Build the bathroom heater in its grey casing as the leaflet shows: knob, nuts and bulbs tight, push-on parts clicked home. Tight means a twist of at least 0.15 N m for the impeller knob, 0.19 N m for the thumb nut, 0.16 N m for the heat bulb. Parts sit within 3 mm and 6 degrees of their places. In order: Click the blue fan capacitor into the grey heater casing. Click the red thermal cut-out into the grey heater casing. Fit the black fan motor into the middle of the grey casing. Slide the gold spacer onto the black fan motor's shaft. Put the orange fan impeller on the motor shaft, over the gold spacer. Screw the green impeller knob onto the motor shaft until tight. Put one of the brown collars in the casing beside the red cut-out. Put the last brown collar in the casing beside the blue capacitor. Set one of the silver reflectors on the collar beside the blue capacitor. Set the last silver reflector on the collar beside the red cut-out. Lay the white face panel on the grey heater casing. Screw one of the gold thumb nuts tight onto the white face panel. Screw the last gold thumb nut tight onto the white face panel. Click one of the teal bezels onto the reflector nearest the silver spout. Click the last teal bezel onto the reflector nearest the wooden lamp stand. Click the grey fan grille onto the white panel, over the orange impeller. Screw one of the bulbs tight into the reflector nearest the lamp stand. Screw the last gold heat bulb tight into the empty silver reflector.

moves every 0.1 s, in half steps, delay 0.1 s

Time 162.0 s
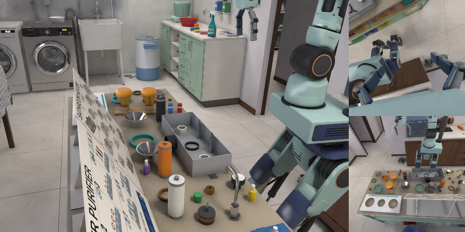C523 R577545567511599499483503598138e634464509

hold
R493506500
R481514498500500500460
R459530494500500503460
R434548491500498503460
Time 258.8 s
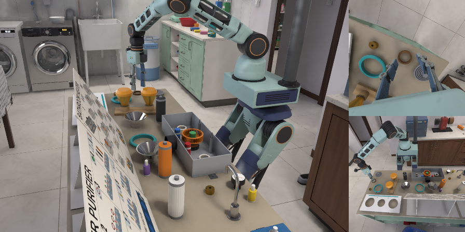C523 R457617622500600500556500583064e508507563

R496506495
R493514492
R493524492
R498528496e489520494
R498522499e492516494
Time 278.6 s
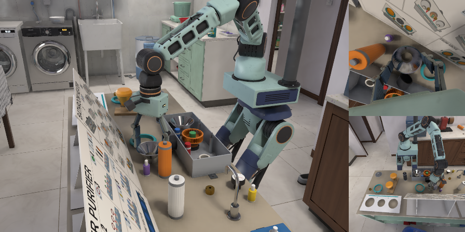C523 R485616460500600500412500547091e553506500

R500462500
R504432501500498500500
R511408498500494500500e524458521
R536406495500492500500e539452522
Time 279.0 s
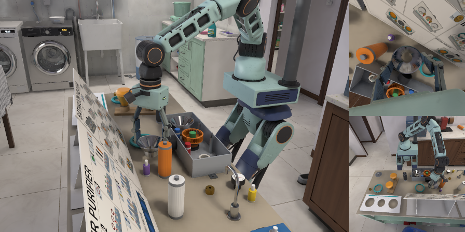C523 R485607460500600500411500546091e554502502

R564420491501490498500e553448522
R597448487501488498500e569450522
R618476483501486498500
R620494483503486500500
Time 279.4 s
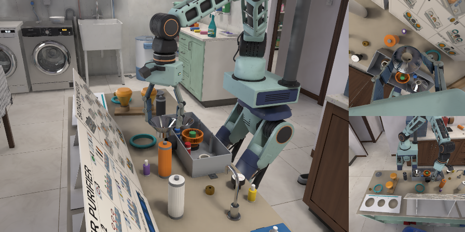C523 R502590458500600499408500538091e570488508

R610502483501488498500
R590518487501490498500
R567532490501492498500
R546548492498494499500
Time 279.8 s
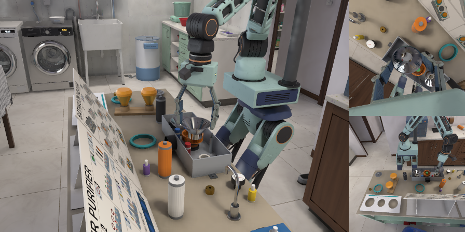C523 R522591456500600500405500531091e579484511

R526556495498496499500e512516481
R510546500e504516481
R503528500
R500512500
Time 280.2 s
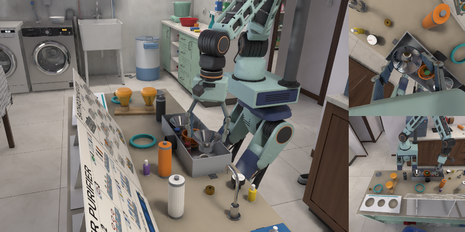C523 R529602455500600500404500528091e582486508

hold
hold
hold
R497508500
R497518500
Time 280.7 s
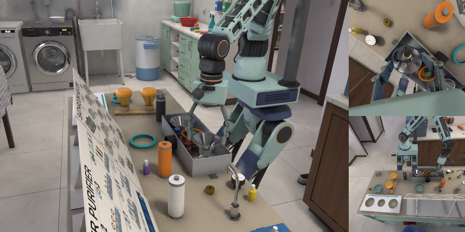C523 R529603455500600500404500528091e582487508

R499520502
R499516502
R499516502
R500516500
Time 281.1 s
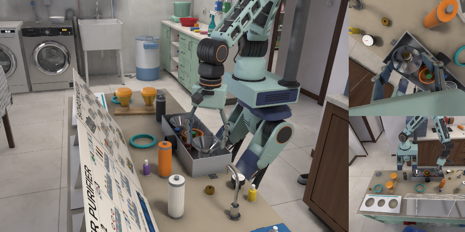C523 R529607455500600500404500528091e581488506

R500518500
R500518500
R500516500
R500512500
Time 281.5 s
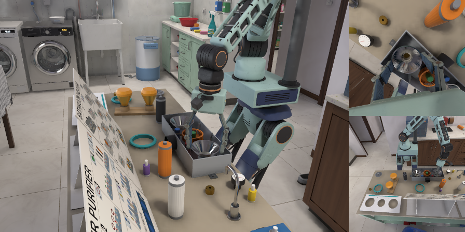C523 R529611455500600500404500528091e580490505

R500506500
R500502500
hold
hold
R500502500500500500510
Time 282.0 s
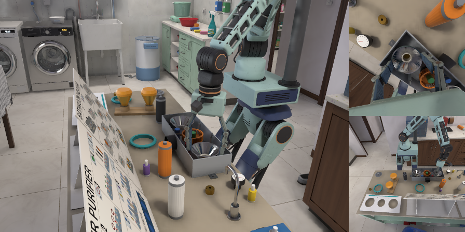C523 R529612455500600500404500528091e579490504

R500502500500500500507
hold
hold
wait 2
R500488500
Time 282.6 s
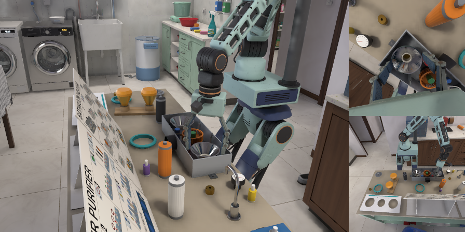C523 R529613455500600500404500528099e579490504

R500474500
R500462500
R500460500
R500468500
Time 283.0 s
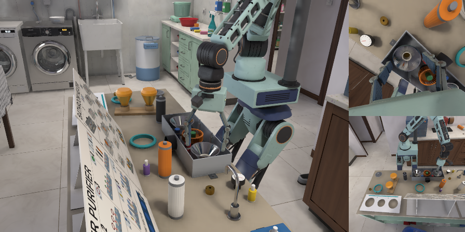C523 R529608455500600500404500528099e580488506

R500480500
R500490500
hold
hold
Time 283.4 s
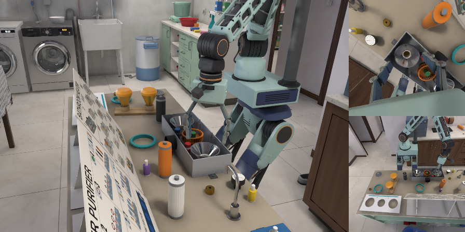C523 R529603455500600500404500528099e581486508

hold
B500499500
B501496500
B501494500
hold
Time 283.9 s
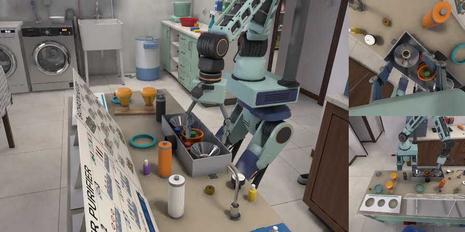C523 R528603456500600500404500528099e580486509

hold
hold
hold
hold
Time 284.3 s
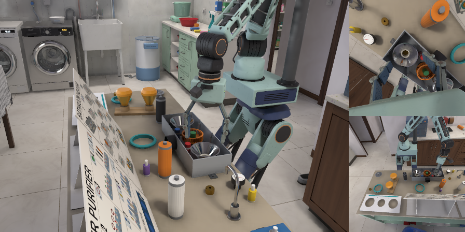C523 R528603456500600500404500528099e580486510

R498486503
R488474509500504500460
R462476531500510500460
R435488554500516500460
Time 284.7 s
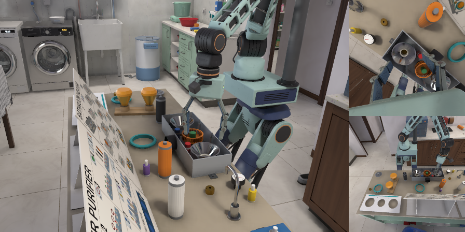C523 R526599458500600500405500530093e580485511

R414500571500522500465
R407504578500524500500e455502506
R405506577500522500500e455506504
R407506578500522500500e449510504
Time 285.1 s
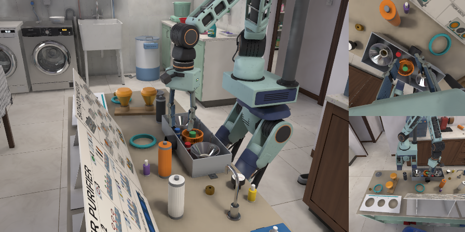C523 R507599473500600499411500545053e572483514

R407506578500524500500
R406506579502524501500
R404506578502524501500
R405506577500522500500
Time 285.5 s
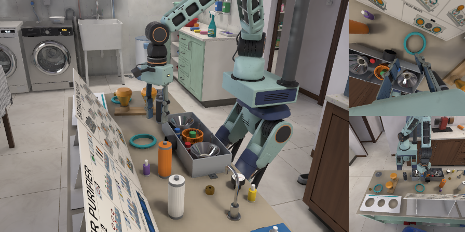C523 R486600490500600500420500560053e559486515

R404506578500522500500e437526508
R406506579500524503500e437532508
R407506578500524503500e435534514
R407506578502522501500e428538519
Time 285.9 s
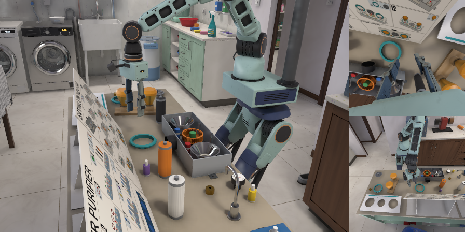C523 R465602507500600500432500574053e545492517

R405506577502522501500e426540525
R406506575499522502500e427544530
R407506578499524502500e425550536
R407506578500524503500e429554542
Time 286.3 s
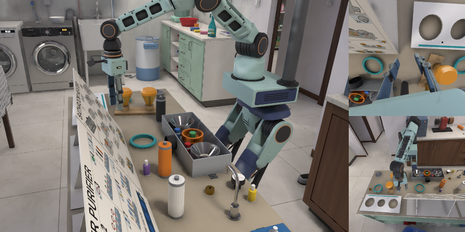C523 R444603524501600500446501584053e528502523

R405506577500522503500
R408506576499522502500
R413508573499522502500
R424510561500518503500
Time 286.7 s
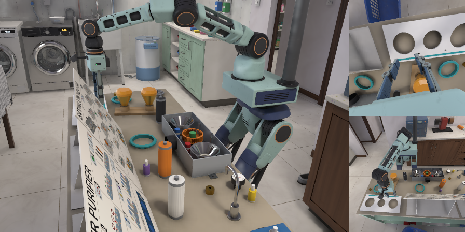C523 R421604543501600500464500593053e507520539

R442520544500514503500
R463530530499510502500
R480530513499506502500
R493520502
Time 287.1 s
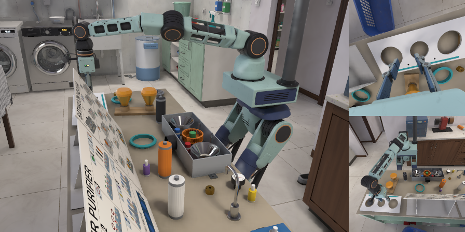C523 R412609550501600500471500596053e500532550

R498510499
hold
hold
hold
R498512496
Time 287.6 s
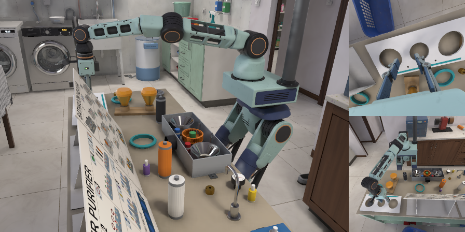C523 R412611550500600500472500596053e499533550

R498524496
R498536496
R498536496
R498530499
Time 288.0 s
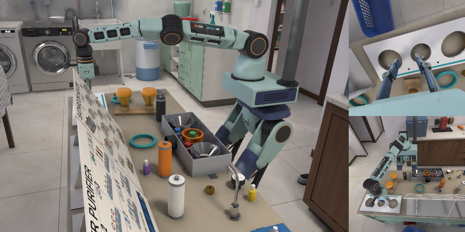C523 R412616549500600500472500596053e499536550

R500520500
R500508500
hold
hold
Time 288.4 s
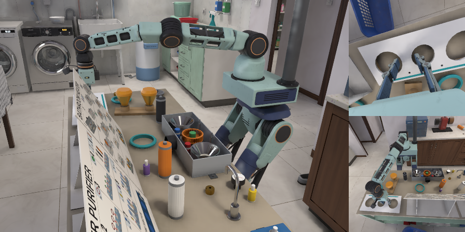C523 R412621549500600500472500596053e498539550

R500500500500500500467
hold
hold
hold
hold
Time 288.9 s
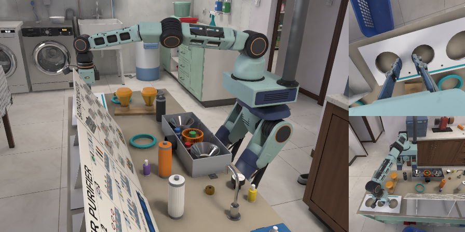C523 R412621549500600500472500596033e498538550

hold
R500498500
R500484500
R500464500
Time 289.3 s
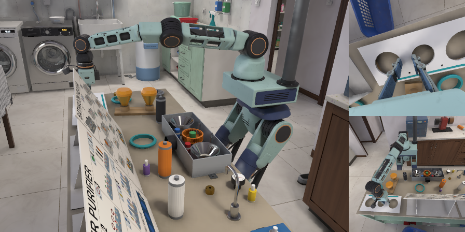C523 R412621549500600500472500596033e499538550

R500434500
R504410501
R515396504
R530402507e530424473
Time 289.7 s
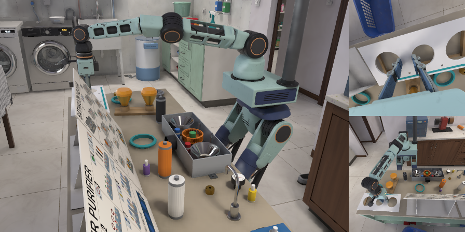C523 R412608549500600500472500596033e500532551

R552416511
R574430515
R597452520503500500500
R609474521
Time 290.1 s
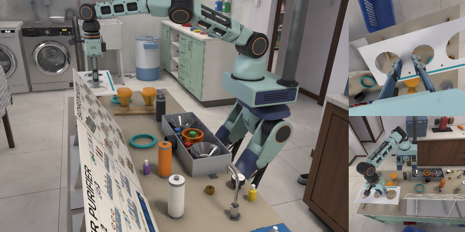C523 R423589552499600499471501596033e510511543

R618490513e589414464
R623496502e590426470
R620498480e591434475
R614500458e591442478
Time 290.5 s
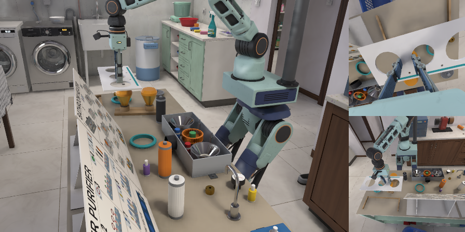C523 R448586554499600499471500596033e530490535

R602500434e587454480
R591500418501498498500e580466480
R581498406e573476480
R574498401e566482482
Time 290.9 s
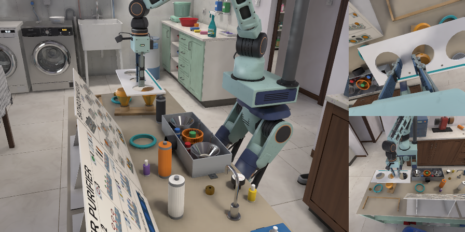C523 R471586541499600500471500596033e550479531

R571498398e562488484
R572500397e558490486
R572500397498498499500e555494486
R571498398498498499500
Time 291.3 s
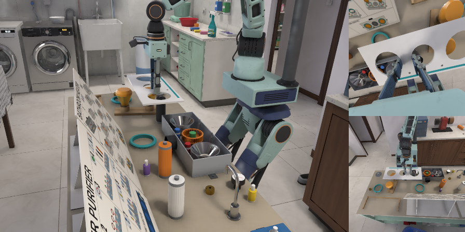C523 R488586520499600501471499596033e565475528

R571498398
R572498397
R574500398
R571500401e542510477
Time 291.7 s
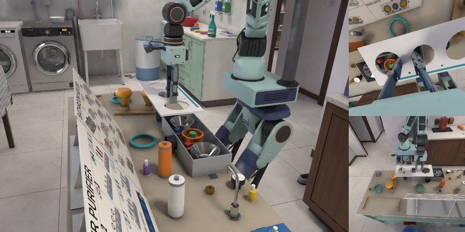C523 R504586497500600500470500595033e576475525

R564500411498498499500e538514476
R556502422e530514477
R545514436e522516477
R537528448500498500500
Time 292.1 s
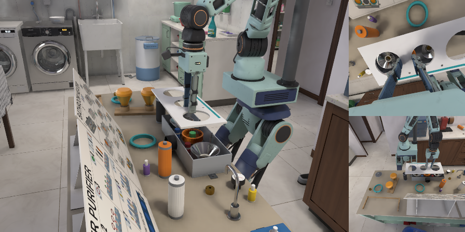C523 R518587478500600500470500595033e584478520

R528542463
R514550481
R506544492
R500526497
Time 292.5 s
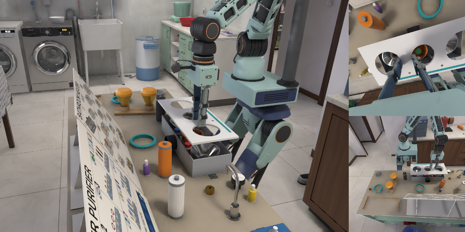C523 R524596469500600500469500595033e586482514

R500512500
hold
hold
hold
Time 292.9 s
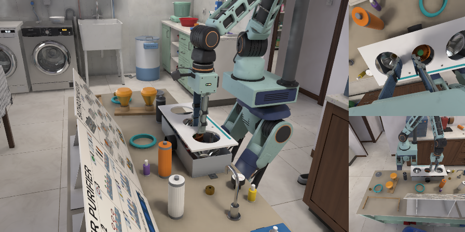C523 R524600469500600500469500595033e586484512

R502508501
R500518500503502500500
R499520502
R499516502502500501500
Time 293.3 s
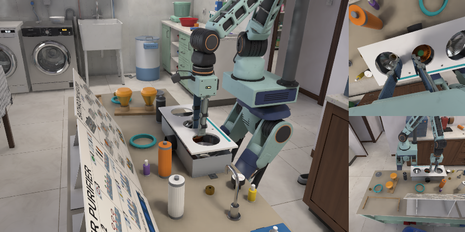C523 R524602469500600501470499595033e585485511

R500518500
R501522498
R500520500
R500512500
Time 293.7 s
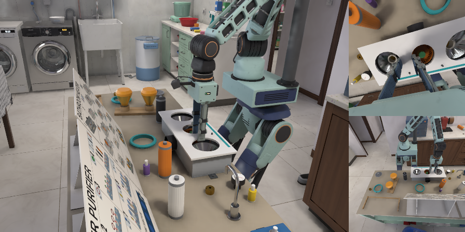C523 R524607469500600501469499595033e585487509

R500506500
hold
hold
R500502500500500500512
hold
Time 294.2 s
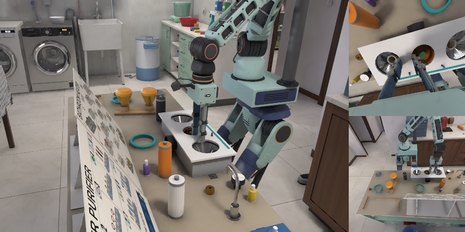C523 R524608469500600501469499595033e584487508

hold
hold
R500500500
hold
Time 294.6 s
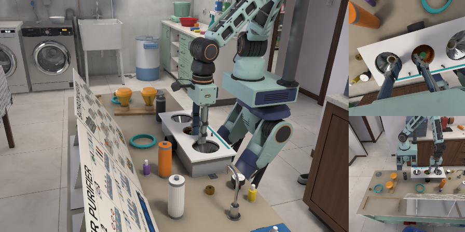C523 R524608469500600501469499595045e584488508

hold
R500484500e510496503
R500466497500498500500
R504440485500484500500
R503424470500466500492
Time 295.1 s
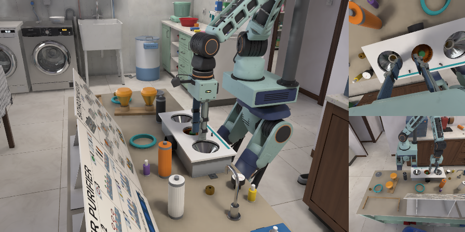C523 R525603468500600501467499594045e585486509

R506432442500448500500
R509456414502436501500
R509480397502430501500e483534462
R511496388500428500500e478548453
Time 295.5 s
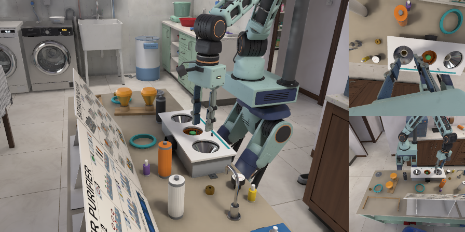C523 R526590454499600501432499573045e584485511

R513510390498428499500e470554453
R511518398498432499500e468556456
R509534412498438499500e468560459
R507550428497444500500e473558462
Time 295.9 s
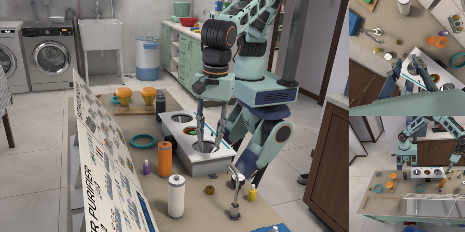C523 R529592431500600502404499529037e578497500

R506566449496448499500e478552469
R505574464496454499500
R501574478498472499500
R500562490
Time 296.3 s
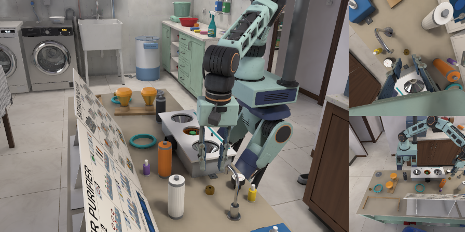C523 R530607420500600501400500492037e573509493

R500542497
R500524500
R500512500
R500504500
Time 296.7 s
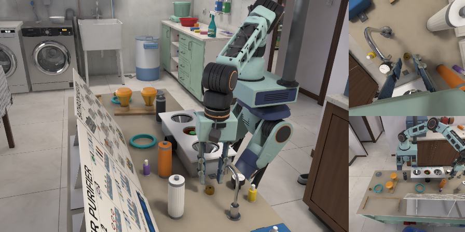C523 R530615420500600501400500491037e571515490

hold
hold
R500510500
R499520502
R499528502
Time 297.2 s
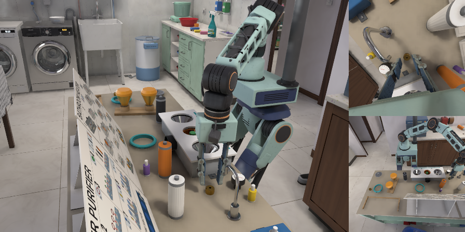C523 R530616420500600500400500491037e571515490

R500530500
R500526500
R500518500
hold
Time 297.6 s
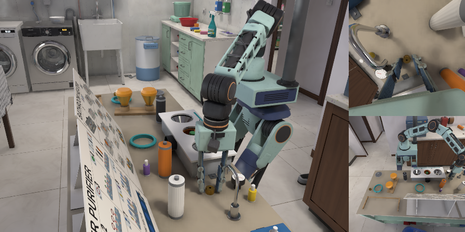C523 R530622420500600500400500491037e571518489

hold
hold
R500500500500500500475
hold
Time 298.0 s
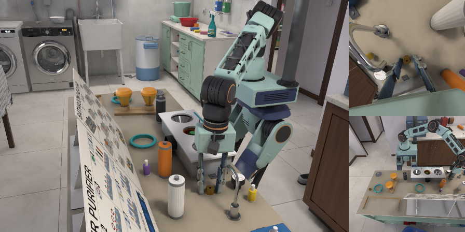C523 R530623420500600500400500491037e571518489

hold
hold
hold
hold
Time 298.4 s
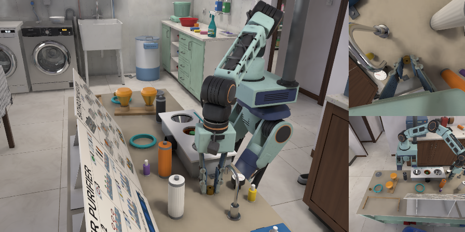C523 R530623420500600500400500491024e571518489

R500492500
R500476500
R500454503499494502500
R501432508500484500500
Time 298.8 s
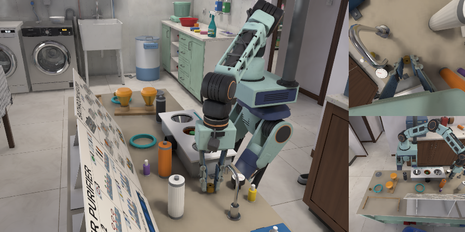C523 R530618420500600500401500489023e571515490

R503424520501468498500e508450523
R502428531502446501500
R506440542502432501500
R506450555503428500500
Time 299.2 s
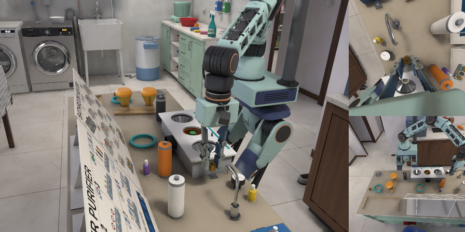C523 R530604425500600499408499460023e573505495

R508464563503430500500
R508476569503428500500
R509486572503428500500
R508494573501428498500e498452553
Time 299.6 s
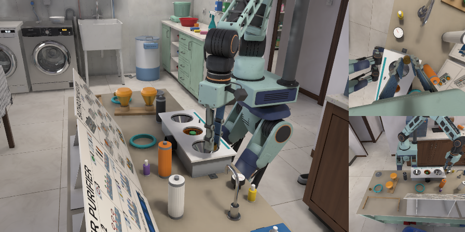C523 R532597439500600500443500418023e572491506

R509498574501428498500
R509500574502428501500
R509498572502428501500
R509498574503428500500
